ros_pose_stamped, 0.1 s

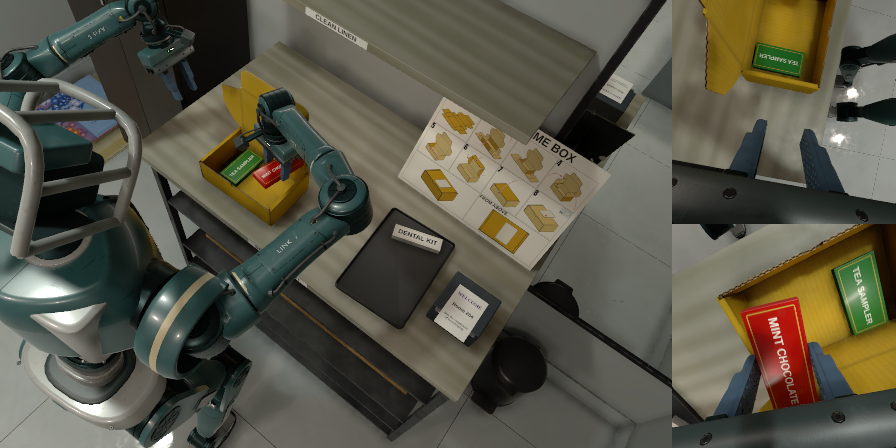R 501 -74 124, 0 0 -100, 31 95 0, 50. L 515 196 212, -5 -37 -93, -99 14 -1, 36. Base. Camera -111 -486 1095, 49 19 -85, 50 -86 9
right_pose: {position: {x: 0.5005, y: -0.0737, z: 0.1242}, orientation: {x: -0.159, y: -0.987, z: 0.001, w: 0.000}}
right_gripper: {position: 0.0497}
left_pose: {position: {x: 0.5148, y: 0.1962, z: 0.2121}, orientation: {x: 0.645, y: -0.740, z: 0.127, w: 0.142}}
left_gripper: {position: 0.0360}
base: {forward: 0.0000, left: 0.0000, turn_left: 0.000}

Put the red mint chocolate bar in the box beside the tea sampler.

right_pose: {position: {x: 0.5074, y: -0.0299, z: 0.1081}, orientation: {x: -0.077, y: -0.997, z: 0.000, w: -0.001}}
right_gripper: {position: 0.0465}
left_pose: {position: {x: 0.5147, y: 0.1961, z: 0.2122}, orientation: {x: 0.645, y: -0.740, z: 0.128, w: 0.142}}
